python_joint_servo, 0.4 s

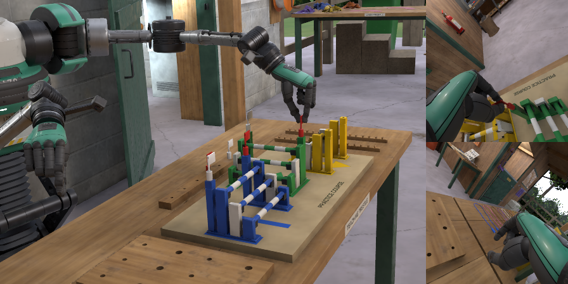R joints 36 11 -34 109 -31 -99 55, 570 -157 972, 35 -24 -91, 74 -52 42, 12, tips 15 28 124, 15 66 125, 6 43 74, -10 40 66, -21 39 60. L joints 91 55 -83 64 62 -54 37, 684 449 980, 10 3 -99, -93 -35 -11, 0, tips 15 -39 124, 17 -52 126, 6 -45 63, -10 -43 55, -22 -41 51. Torso joints 256. Base. Camera 1454 -657 1345, -67 68 -30, 73 68 -6
right.servo_j([0.633, 0.192, -0.599, 1.899, -0.544, -1.723, 0.958])
right.gripper.move(0.012)
right.move_thumb(0.015, 0.028, 0.124)
right.move_index(0.015, 0.066, 0.125)
right.move_middle(0.006, 0.043, 0.074)
right.move_ring(-0.010, 0.040, 0.066)
right.move_little(-0.021, 0.039, 0.060)
left.servo_j([1.584, 0.962, -1.449, 1.124, 1.081, -0.942, 0.653])
left.gripper.move(0.000)
left.move_thumb(0.015, -0.039, 0.124)
left.move_index(0.017, -0.052, 0.126)
left.move_middle(0.006, -0.045, 0.063)
left.move_ring(-0.010, -0.043, 0.055)
left.move_little(-0.022, -0.041, 0.051)
torso.move(0.256)
base.move(0.000, 0.000, 0.000)

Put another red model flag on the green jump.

right.move_ring(-0.010, 0.040, 0.065)
left.servo_j([1.588, 0.961, -1.447, 1.125, 1.082, -0.948, 0.650])
left.move_middle(0.006, -0.044, 0.063)
left.move_ring(-0.010, -0.044, 0.055)
left.move_little(-0.021, -0.041, 0.051)
